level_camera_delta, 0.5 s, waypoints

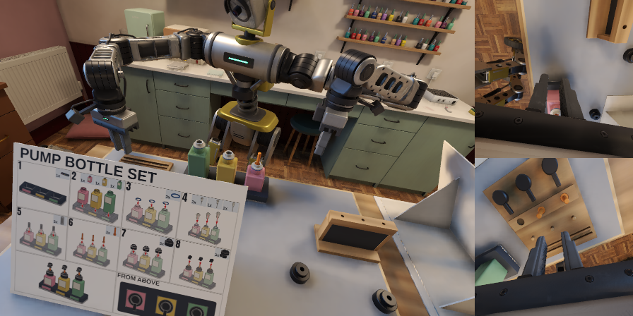R -289 397 505, 0 100 1, -92 0 40, 23. L 260 310 470, 0 100 0, -39 0 -92, 18. Base. Camera 533, 7 62 78, 99 -11 0

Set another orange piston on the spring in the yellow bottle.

R509533467499499500500 L500500500500500501500 B500500500
